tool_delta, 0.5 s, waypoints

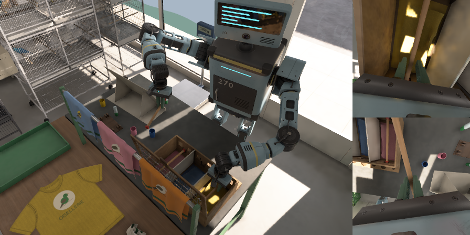R -80 922 988, -2 100 -7, -93 1 36, 11. L 209 1173 646, -5 100 -6, -73 1 69, 25. Base. Camera 1242, 0 72 70, 100 0 0

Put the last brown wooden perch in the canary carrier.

R500500499500500500489 L504496397497502508503 B500500500
